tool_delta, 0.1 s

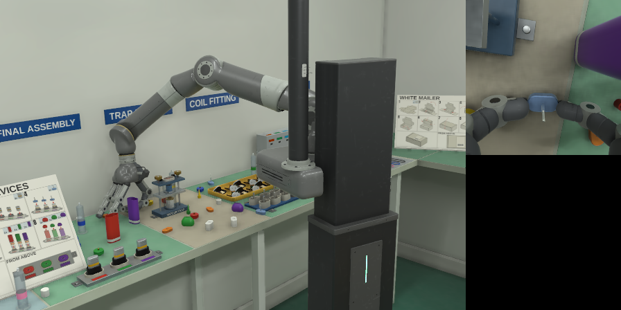R -379 619 1687, 6 99 -13, -66 -6 -75, 30, tips 0 -29 158, 30 119 162, 0 25 159, -30 121 161. Base. Camera 1434, -1 24 97, 100 3 0

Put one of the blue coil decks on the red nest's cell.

R506503466500500500485t500504499i500496503m500495499r500494505
